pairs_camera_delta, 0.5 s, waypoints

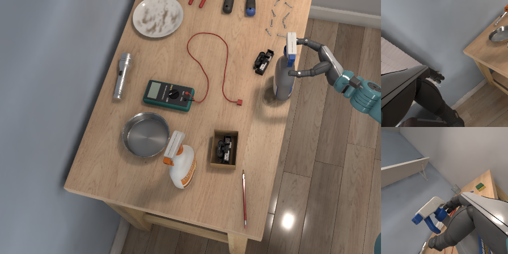R 283 -190 1210, -99 -4 12, 8 -94 34, 78, tips 15 1 124, 21 94 126, 4 93 125. L -59 377 954, 10 38 92, 96 21 -19, 96, tips 15 12 123, 21 -106 124, 4 -106 125. Camera 1275, -10 -38 -92

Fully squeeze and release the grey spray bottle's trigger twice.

R: position x=-1 y=-3 z=+1 rotation rx=-0.9 ry=-0.7 rz=-0.4 grip=-15 thumb thumb_x=+0 thumb_y=+9 thumb_z=+0 index index_x=+0 index_y=-7 index_z=+0 middle middle_x=+0 middle_y=-8 middle_z=+0 | L: position x=+0 y=+0 z=+0
